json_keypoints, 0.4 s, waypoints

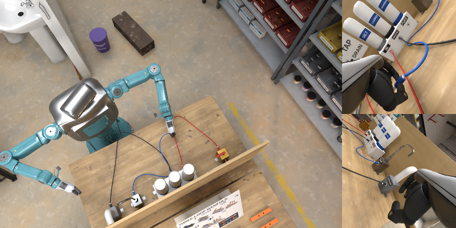R 483 -335 179, 36 5 -93, 81 48 34, 14, tips 17 27 107, 17 68 108, 6 44 74. L 526 399 70, 21 9 -97, -90 40 -15, 1, tips 18 -35 105, 19 -57 108, 7 -45 63. Base. Camera 1022 73 1897, -32 21 -93, 62 79 -3
{"right": {"points": [439.5, -341.6, 290.4, 469.4, -343.4, 173.0, 496.8, -327.1, 184.6], "thumb": [17.2, 26.6, 106.7], "index": [17.3, 67.6, 108.3], "middle": [6.0, 43.6, 73.9]}, "left": {"points": [501.4, 388.0, 186.7, 516.6, 403.4, 68.2, 535.6, 395.0, 71.4], "thumb": [18.2, -34.9, 105.2], "index": [18.8, -56.7, 108.4], "middle": [6.7, -45.1, 63.2]}, "base": [0.0, 0.0, 0.000]}

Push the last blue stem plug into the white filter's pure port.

{"right": {"points": [439.5, -341.3, 290.6, 468.9, -343.7, 173.0, 497.1, -327.0, 184.9], "thumb": [17.9, 26.8, 106.7], "index": [17.3, 67.5, 108.2], "middle": [6.0, 43.7, 73.8]}, "left": {"points": [494.3, 378.3, 199.5, 515.9, 391.2, 81.7, 532.0, 379.7, 85.1], "thumb": [19.8, -49.2, 97.8], "index": [21.8, -41.7, 99.0], "middle": [6.7, -44.5, 63.0]}, "base": [0.1, -0.3, 0.000]}
